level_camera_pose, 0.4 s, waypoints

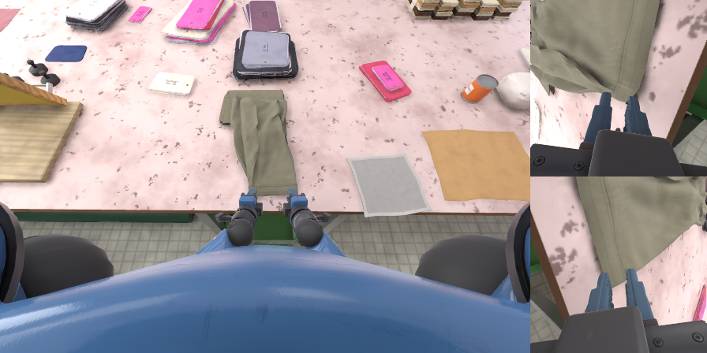R 96 751 285, -11 66 74, 0 -75 66, 20. L -45 752 286, 10 66 74, 1 75 -67, 20. Base. Head 0 64. Camera 813, 0 90 44, 100 0 0
R524688321489566574500425566020 L489688322510566574501575433020 B500500500 E500500

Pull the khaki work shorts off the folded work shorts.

R524674329489566574500425567020 L488674330510567574501574433020
